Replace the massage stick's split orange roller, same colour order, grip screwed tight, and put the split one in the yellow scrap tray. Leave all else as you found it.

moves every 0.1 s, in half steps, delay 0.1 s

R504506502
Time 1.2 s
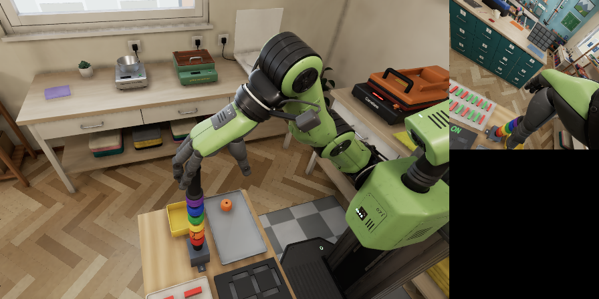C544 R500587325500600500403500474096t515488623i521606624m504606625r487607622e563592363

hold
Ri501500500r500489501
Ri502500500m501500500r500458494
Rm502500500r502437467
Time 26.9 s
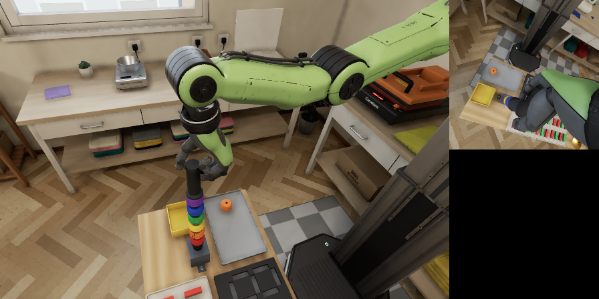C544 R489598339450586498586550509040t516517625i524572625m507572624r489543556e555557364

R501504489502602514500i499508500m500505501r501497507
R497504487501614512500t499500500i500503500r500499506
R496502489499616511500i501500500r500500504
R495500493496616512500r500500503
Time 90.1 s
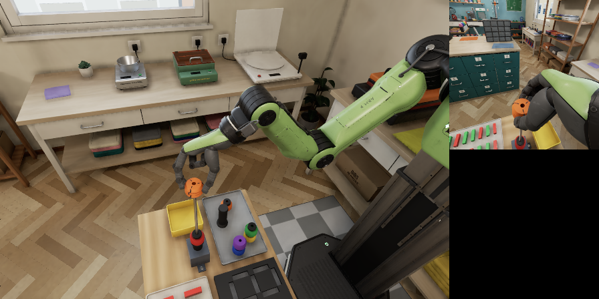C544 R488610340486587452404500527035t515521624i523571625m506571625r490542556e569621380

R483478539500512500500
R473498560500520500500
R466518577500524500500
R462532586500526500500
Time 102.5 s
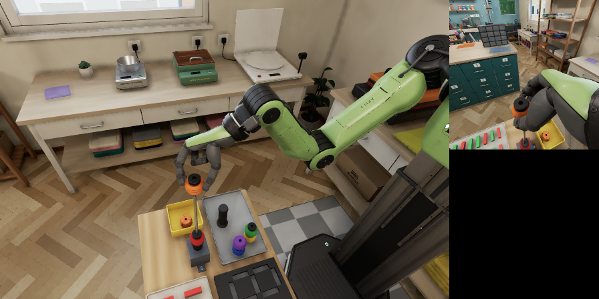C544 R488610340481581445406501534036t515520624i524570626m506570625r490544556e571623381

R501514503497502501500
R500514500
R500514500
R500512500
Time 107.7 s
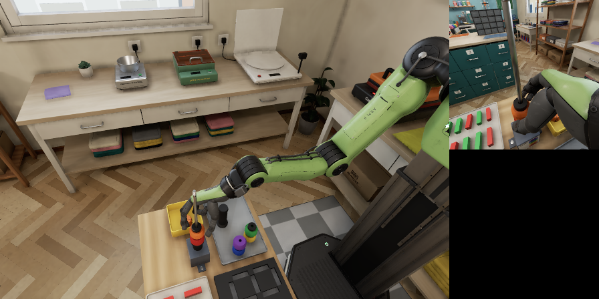C544 R488661341481581444406501534052t515513625i524581626m506581626r490540566e588637388

R541494571500512500500
R558494576500512500500
R580502560
R594510535503500499500
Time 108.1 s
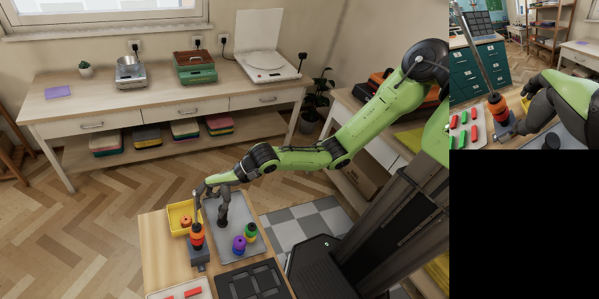C544 R498659356476581446409501542057t515511625i524582626m506583626r490540566e596642399

R603518517503494499500
R606524508502490501500
R598538504502488501500
R586554502503490499500
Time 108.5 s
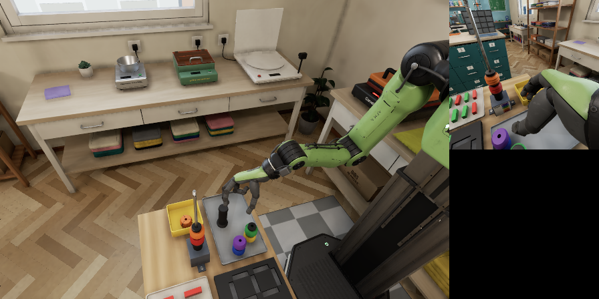C544 R520663361478581446408500538057t515511625i524582626m506583626r490540566e615647408

R561576499501492498500
R537590498500494500500
R517584497500496500500
R505566498
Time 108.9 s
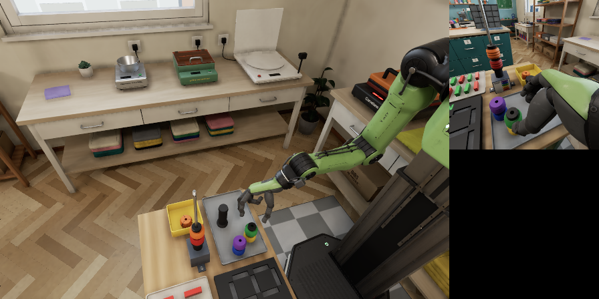C544 R532679361481582446406500533057t515511625i524582626m506583626r490540566e631648411

R500536500
R500514500
hold
hold
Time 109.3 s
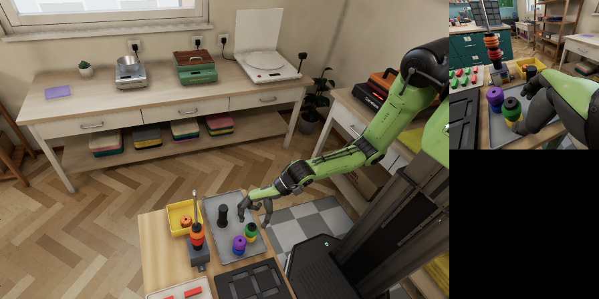C544 R532686361482582446405500532057t515511625i524582626m506583626r490540566e632648411

R497524487500498500500t500501500m500499500
R494546477500496500500t501506499i500498499m500497499
R493552474500496500500t500502500m500497500
R495546478500496500500t500504500i500498500m500497500
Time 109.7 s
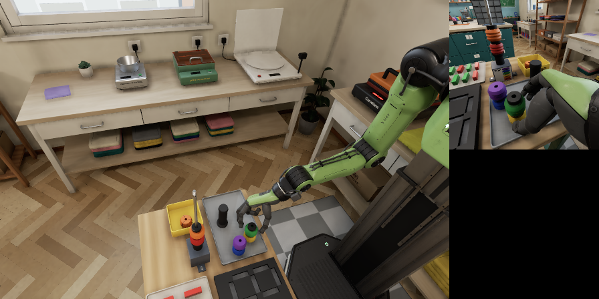C544 R531691358483582445405500530052t515514624i524581625m506581625r490540566e631648408

R498530486i500497500m500497500
R498514495t500504500i500495500m500495500
Rt500504500i500495500m500495500
R500504500t500504500i500495500m500495500
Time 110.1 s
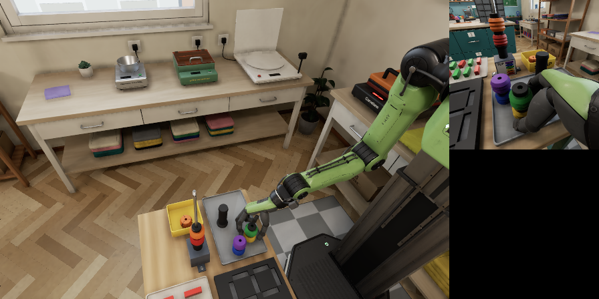C544 R531696356483582445404500529045t515517624i524577625m506577625r490540566e630649405

Rt500504500i500495500m500495500
Rt500504500i500495500m500495500
Rt500501500i500499500m500499500
Rt500507499i499498500m500498499r500500499
R500498500t501513498i499496499m500496498r500500497
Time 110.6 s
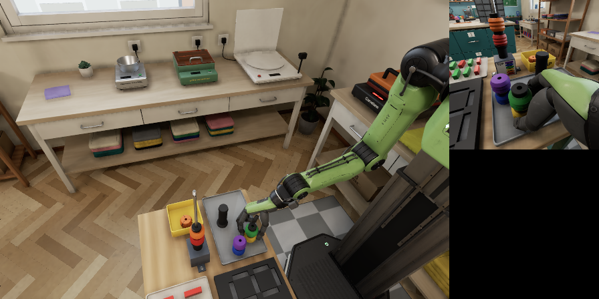C544 R531696356483582445404500529038t515519625i524572626m506572626r490540566e630649405

R501480498504498500500t501515497i499494499m500494498
R499456497507496499500t501513497r500500497
R499428497t501514497i499491498m500492498r500500497
R499404497
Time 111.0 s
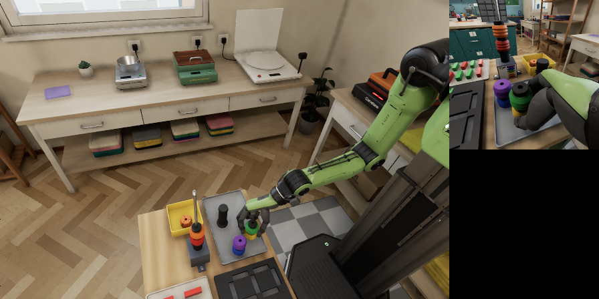C544 R531690356485584447404500527036t515522624i524572626m506572625r490540562e630649405

R501394498r500500497
R499392497500502500500
R496392496i499492499r500501497
R492392494500502500500
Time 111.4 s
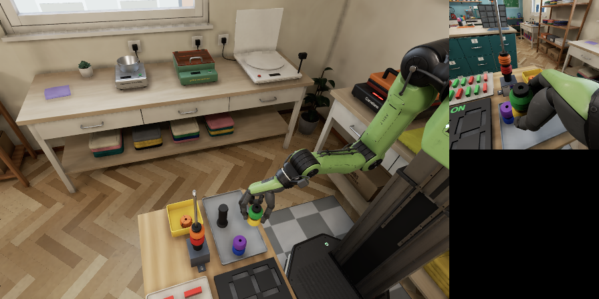C544 R531666356484584447404500528036t515521624i524572625m506572625r490540559e628649405

R486394493500502500500
R480396490500502500500r500501499
R474396489500502500500
R472396488
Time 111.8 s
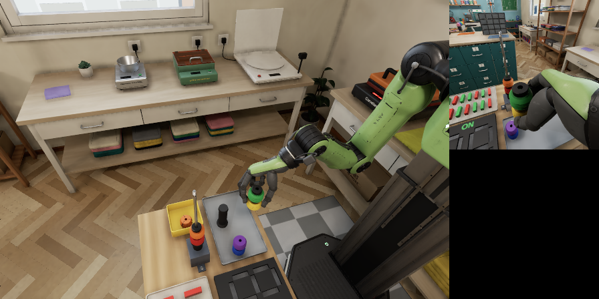C544 R527643354483584448405500530036t515521624i524572626m506572625r490542557e616648401

R470398488500502500500
R469400487
R455406482
R440416477
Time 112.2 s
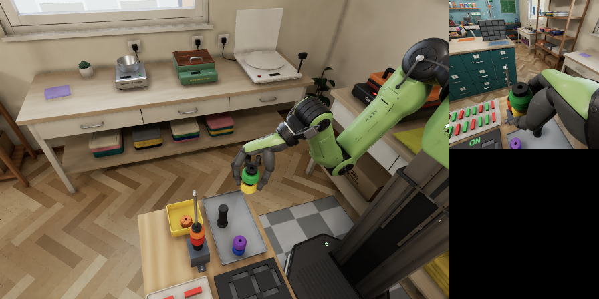C544 R520621352483584448405500531036t515521624i524572626m506572625r490542556e596642392

R425434472
R411454467
R405476466
R409494468
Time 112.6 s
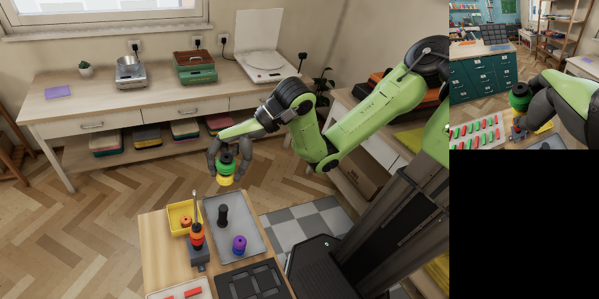C544 R503607345483584448405500531036t515521624i524572626m506572625r490542556e577629384

R425508476
R446514482
R470512492
hold
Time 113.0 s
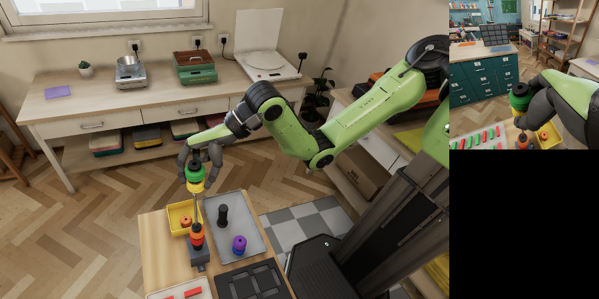C544 R489608340483584448405500531036t515521624i524572626m506572625r490542556e570621380

hold
hold
hold
hold
R500508500497502501500
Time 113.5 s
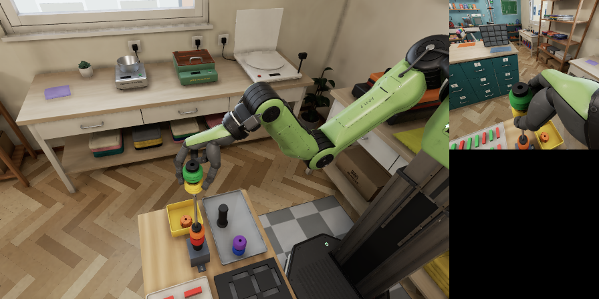C544 R488609340483584448405500531036t515521624i524572626m506572625r490542556e570621380

R502514501496502503500
R502516501496502503500
R502516501t500514497i500492498r500501499
R501514498
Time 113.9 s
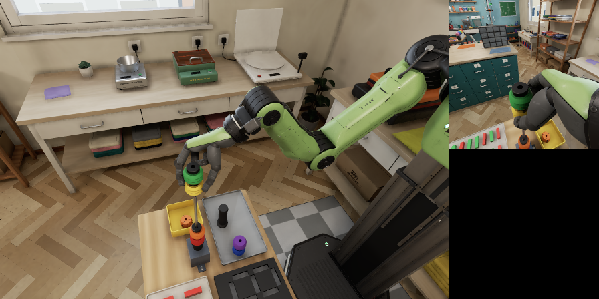C544 R488611340481582447405499532036t515521624i524572626m506572625r490542556e571623381

R501514498
R500510500
hold
hold
